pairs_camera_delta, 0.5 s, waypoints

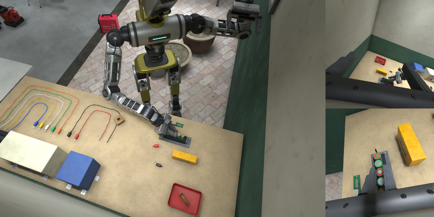R 68 135 1054, 69 54 48, -31 82 -48, 17. L 338 -331 802, -17 94 -31, -98 -17 3, 110. Base. Camera 1053, -2 -52 -85

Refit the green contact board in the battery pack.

R: position x=+0 y=+3 z=+4 grip=+21 | base forward=+0 left=+0 turn_left=+0.0
